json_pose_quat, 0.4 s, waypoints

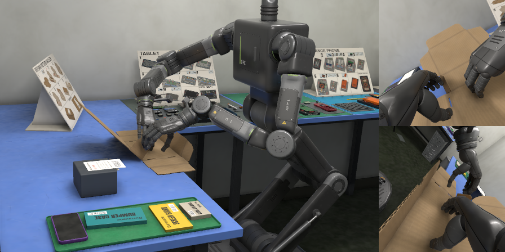R 447 -87 17, 15 0 -99, 7 100 2, 77, tips 14 -1 124, 19 91 125, 4 91 125, -12 93 122, -27 93 108. L 464 47 53, 31 -20 -93, -95 -2 -31, 60, tips 15 -9 124, 21 -85 125, 4 -84 125, -12 -84 122, -27 -86 109. Base. Camera 1020 1663 623, -38 -88 -28, -92 38 4
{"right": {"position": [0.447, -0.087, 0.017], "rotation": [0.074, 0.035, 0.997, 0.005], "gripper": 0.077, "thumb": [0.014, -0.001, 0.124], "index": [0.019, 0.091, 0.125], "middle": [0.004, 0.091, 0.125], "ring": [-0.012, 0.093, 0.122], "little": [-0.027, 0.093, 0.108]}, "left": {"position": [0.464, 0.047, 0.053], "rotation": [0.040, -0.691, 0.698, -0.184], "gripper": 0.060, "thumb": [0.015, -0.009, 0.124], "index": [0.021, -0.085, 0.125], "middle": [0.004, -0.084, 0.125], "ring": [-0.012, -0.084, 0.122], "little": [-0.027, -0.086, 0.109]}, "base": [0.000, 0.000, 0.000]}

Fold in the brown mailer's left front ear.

{"right": {"position": [0.444, -0.090, 0.003], "rotation": [0.070, 0.032, 0.997, 0.004], "gripper": 0.062, "thumb": [0.015, 0.007, 0.125], "index": [0.021, 0.090, 0.126], "little": [-0.028, 0.095, 0.108]}, "left": {"position": [0.419, 0.120, 0.043], "rotation": [0.042, -0.694, 0.696, -0.183], "gripper": 0.061, "thumb": [0.015, -0.008, 0.124], "index": [0.021, -0.084, 0.125], "middle": [0.004, -0.085, 0.125]}, "base": [0.000, 0.000, -0.001]}
